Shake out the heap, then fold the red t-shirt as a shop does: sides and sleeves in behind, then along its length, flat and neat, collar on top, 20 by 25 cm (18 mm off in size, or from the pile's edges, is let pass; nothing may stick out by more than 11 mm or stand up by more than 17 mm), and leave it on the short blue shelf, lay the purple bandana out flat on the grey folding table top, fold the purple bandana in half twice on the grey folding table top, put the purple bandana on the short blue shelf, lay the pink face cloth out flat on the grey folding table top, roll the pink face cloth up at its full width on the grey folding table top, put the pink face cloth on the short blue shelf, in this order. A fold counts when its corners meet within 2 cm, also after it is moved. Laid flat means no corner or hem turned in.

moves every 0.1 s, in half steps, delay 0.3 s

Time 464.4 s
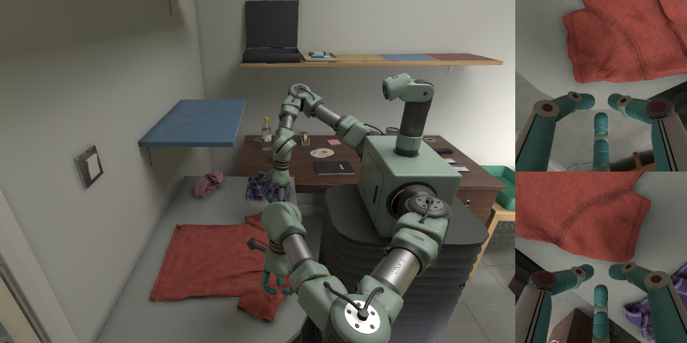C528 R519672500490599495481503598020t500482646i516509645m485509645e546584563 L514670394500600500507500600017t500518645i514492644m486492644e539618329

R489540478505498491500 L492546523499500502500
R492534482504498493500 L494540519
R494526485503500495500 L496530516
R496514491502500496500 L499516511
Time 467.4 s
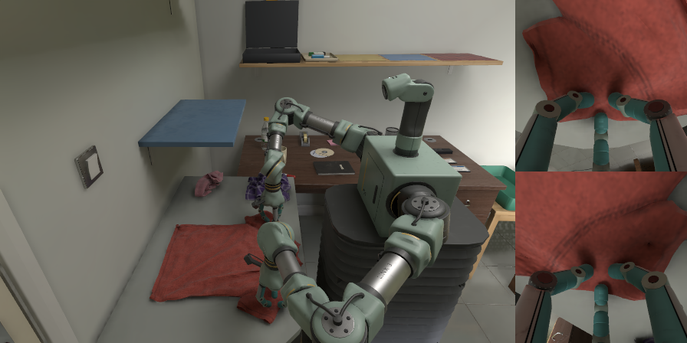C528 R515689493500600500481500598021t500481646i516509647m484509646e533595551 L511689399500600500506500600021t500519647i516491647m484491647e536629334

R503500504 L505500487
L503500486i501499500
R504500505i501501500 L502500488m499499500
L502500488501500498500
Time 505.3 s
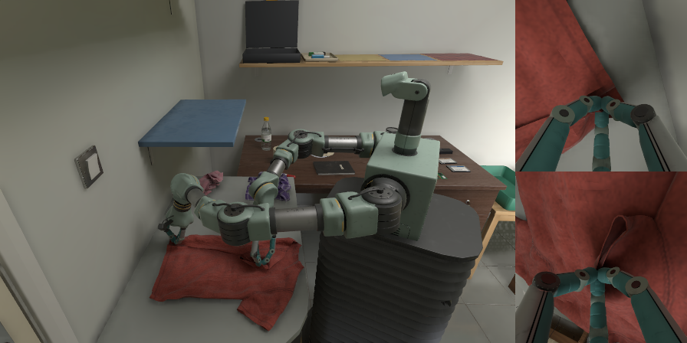C528 R502686435495593463550534579000t500487644i504500647m495498646e543615514 L426685463473596502404473498001t500507647i506497648m490495649e488624408

hold
hold
R504496497i470486474m531487474 L504496497t500475483i469517473m535519472
Rt500511494i480491483m521492483 L503498495t500484489i479512482m525514481
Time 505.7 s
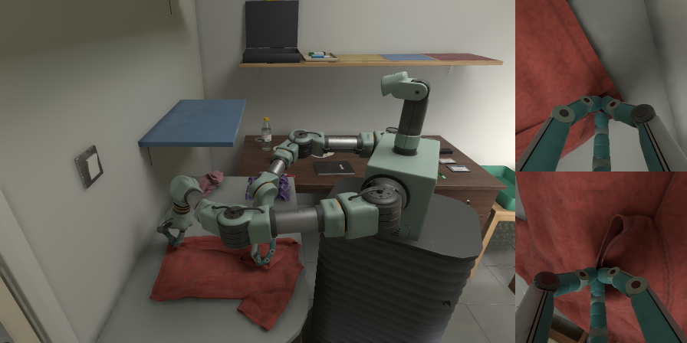C528 R502686435495593463550534579000t500487644i504500647m495498646e543615514 L426686461473596502404473498001t500507647i506497648m490495649e488625406

R503496495t500498500i501503496m500504496 L502498492t500503496i499500494m505502493
R503496495t500489503i516512500m485513500 L502498492t500517499i515491499m490493498
R503496495t500486504i519512501m482514501 L501498494t500519500i518488500m487491499
R503496495i516510502 L503498495t500516502i518488502m485490501
R503496495t500496501i507505501m493505501 L504498493t500505501i508495501m493496501
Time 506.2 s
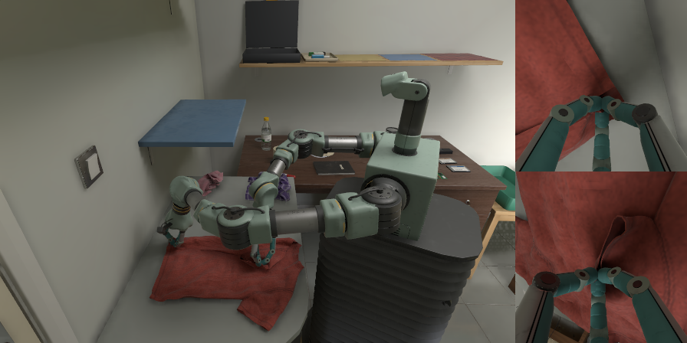C528 R502686435495593463550534579000t500487643i505501646m494500646e543615514 L426686460473596502404473498001t500509646i506498646m490496647e488625405

R503496495i502501500 L504498493i502499501m498499500
Li499501500m501501500
Lt500499500
Rt500501499 L503496499i499500500
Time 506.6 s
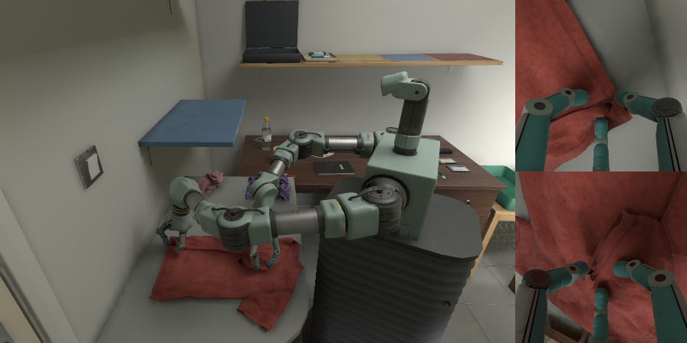C528 R502686434495593463550534579035t500474647i522512647m478512647e543615513 L425686459473596502404473498037t500527647i523487646m477487646e488625404

hold
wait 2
R503484499 L503484499
R502470501 L504470497
R502448501 L504452493
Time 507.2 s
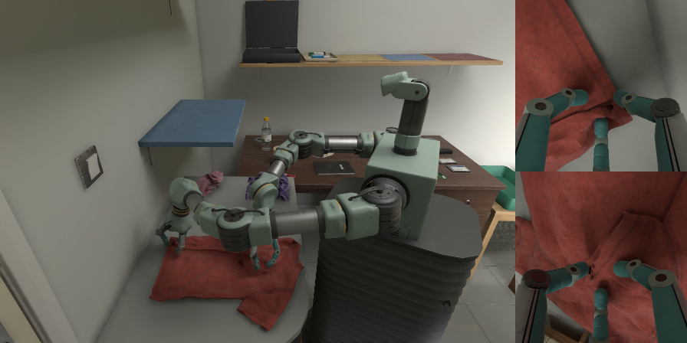C528 R502686433495593463550534579035t500474646i522513646m478513647e543615512 L425686458473596502404473498036t500526647i523487646m477487646e488625404

R504436505502504501500 L507444488499502502500
R505432507504514497500 L506440481497504501500
R508436511506526494500 L509442475498506499500
R510442515506532489500 L511444467498506499500
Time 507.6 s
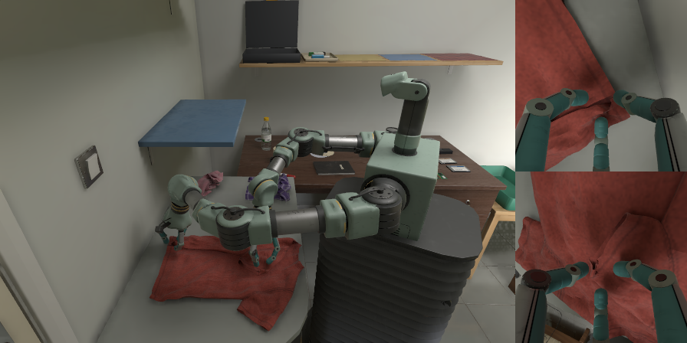C528 R502681433495593463550534579035t500474646i522513646m478513647e543612512 L425682457473596502404473498036t500526647i523487646m477487646e488623403

R513446518507536488500 L515448460498506499500
R517446523507536488500 L518452451498506499500
R520448527508536489500 L522456443496506498500
R521450532508534490500 L525462438496506498500
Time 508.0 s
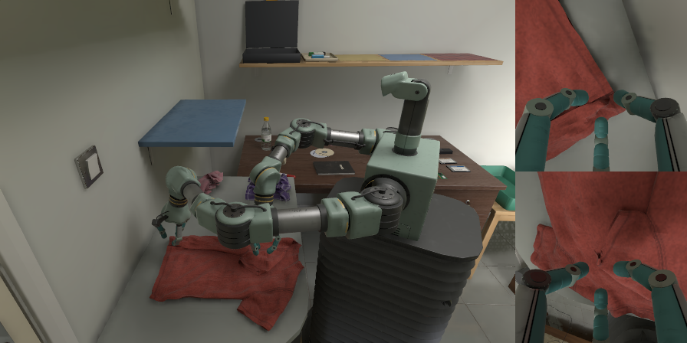C528 R503671435493594467562530572035t500474646i522513646m478513647e544604513 L426672453473596502404473501036t500526647i523487646m477487646e488617398

R522454535508532490500 L527466437498506499500
R519462531505526491500 L523474444498506499500
R516470525504520493500 L519482456
R511482513502512496500 L512490474
